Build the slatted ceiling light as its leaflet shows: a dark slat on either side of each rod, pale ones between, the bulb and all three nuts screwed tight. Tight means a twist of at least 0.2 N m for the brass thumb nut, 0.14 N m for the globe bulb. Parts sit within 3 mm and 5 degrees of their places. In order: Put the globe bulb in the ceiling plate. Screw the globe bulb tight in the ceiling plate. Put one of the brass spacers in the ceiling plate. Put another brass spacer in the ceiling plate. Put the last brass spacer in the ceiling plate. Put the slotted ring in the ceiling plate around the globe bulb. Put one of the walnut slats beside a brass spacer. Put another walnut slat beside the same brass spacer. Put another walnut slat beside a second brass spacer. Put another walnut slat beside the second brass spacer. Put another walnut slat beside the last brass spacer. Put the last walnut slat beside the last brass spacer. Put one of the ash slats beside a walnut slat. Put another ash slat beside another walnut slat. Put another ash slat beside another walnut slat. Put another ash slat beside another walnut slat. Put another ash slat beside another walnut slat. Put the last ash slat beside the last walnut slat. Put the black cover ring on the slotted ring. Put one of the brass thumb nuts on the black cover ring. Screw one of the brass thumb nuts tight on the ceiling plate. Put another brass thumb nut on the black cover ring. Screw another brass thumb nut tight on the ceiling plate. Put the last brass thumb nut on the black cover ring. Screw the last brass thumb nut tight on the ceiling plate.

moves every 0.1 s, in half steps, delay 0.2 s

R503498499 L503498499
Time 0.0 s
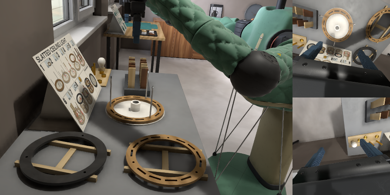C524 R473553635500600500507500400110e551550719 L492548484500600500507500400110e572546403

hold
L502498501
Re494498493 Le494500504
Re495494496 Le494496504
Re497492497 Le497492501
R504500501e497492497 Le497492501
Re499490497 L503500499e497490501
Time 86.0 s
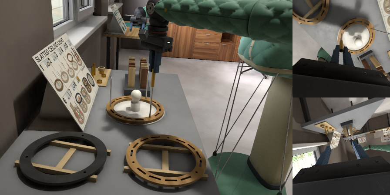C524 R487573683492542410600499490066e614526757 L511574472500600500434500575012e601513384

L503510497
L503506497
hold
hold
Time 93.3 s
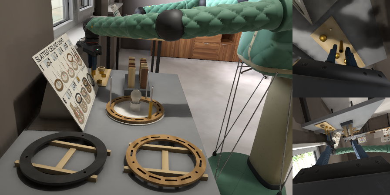C524 R487573683492542410600499490066e615526757 L435609576500600500432500574026e526532489

hold
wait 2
L503476499499500502505
L503454499
L503424499e495468513
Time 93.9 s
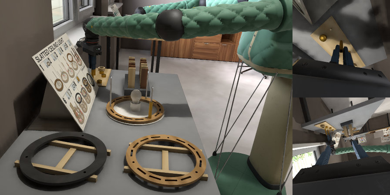C524 R487573683492542410600499490066e615526757 L435609576500600500432500574012e526532490

L503404497e493458512
L505388493e492450510
L508390484e499454497
L516394463e503454475
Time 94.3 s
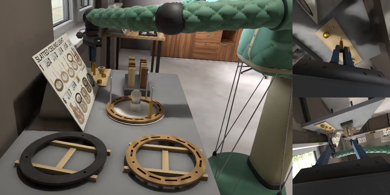C524 R487573683492542410600499490066e615526757 L435596576499600500432500574012e526525487

L525410443501500498500
L532426424
L539438412
L540452402e523484419
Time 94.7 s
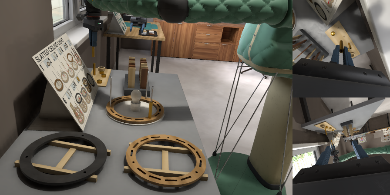C524 R487574683492542410600499490066e615526757 L437575569499600500432500574012e527514478

L543466401e526490422
L543474401e531496422
Re483520494 L544478397e534498419
L544476397e536492426
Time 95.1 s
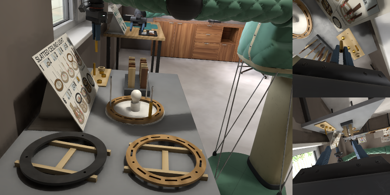C524 R487573683491542410600499490066e615525757 L445565551499600500432500574012e533509458

L545476395
L545474395
L545478395
L544480397e548496432
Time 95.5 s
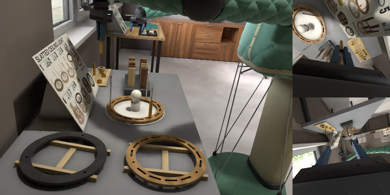C524 R487573683492542410600499490066e615527757 L454561530500600500432500574012e542507438

L541482398500498500500e549498435
L541492398e550506438
L541508404e551510442
L534540425e538522459
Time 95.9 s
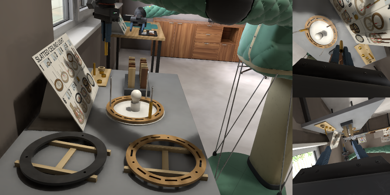C524 R487573683492542410600499490066e615527757 L462557508499600500432500573012e555506420

L523554449e521528478
L512554472
L506544489
L503524497
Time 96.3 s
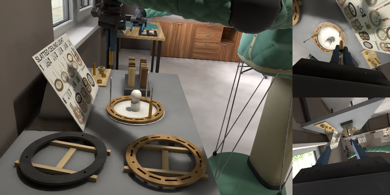C524 R487573683491542410600499490066e615526757 L469564493500600500432500573012e565509409

hold
L503496497
hold
hold
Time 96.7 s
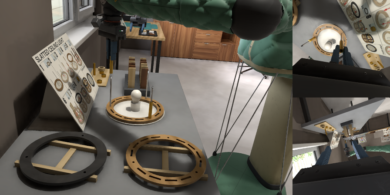C524 R487574683492542410600499490066e615526757 L469570491500600500432500573012e566512408

L501508498
L501516498
L501518496
L501512496
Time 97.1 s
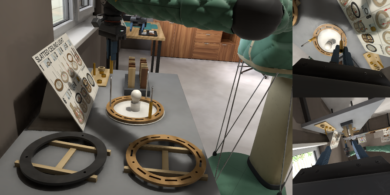C524 R487573683492542410600499490066e615526757 L469571491500600500432500573012e566512408

L503512499
L503510499
L503512499
L503510499
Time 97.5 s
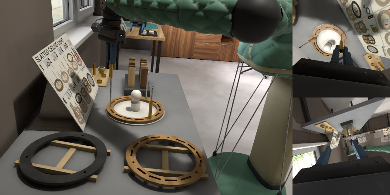C524 R487573683492542410600499490066e615526757 L469574491500600500432500573012e566514408

hold
hold
hold
L503514497
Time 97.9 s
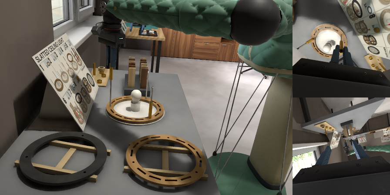C524 R487573683492542410600499490066e615526757 L469577491500600500432500573012e566515408

L503534499e490516511
L501562498e486524514
L501576498
L503590497
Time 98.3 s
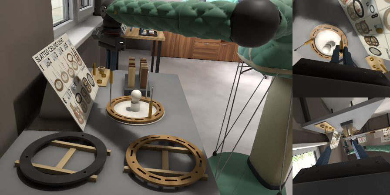C524 R487573683492542410600499490066e615526757 L469582491500600500432500573012e566517408

L503582499
L503568499
L503550499
L503532499e488516515
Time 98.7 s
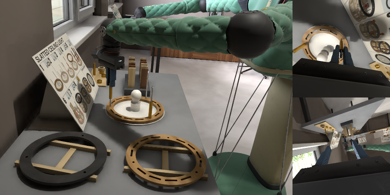C524 R487573683492542410600499490066e615527757 L469600491500600500432500573012e565524409

L503522499e486510516
L503512499
hold
hold
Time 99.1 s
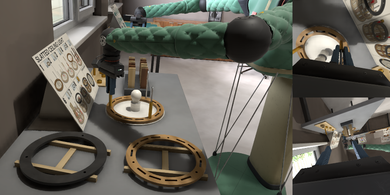C524 R487573683492542410600499490066e615526757 L469607491500600500432500573012e565527410

hold
hold
L501498498500500500514
hold
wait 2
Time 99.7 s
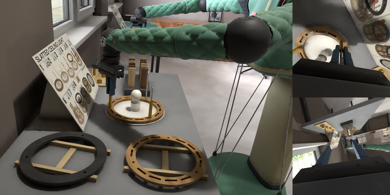C524 R487573683492542410600499490066e615526757 L469607491500600500432500573020e565527410

L503486499
L503468499
L503440499
L503416499
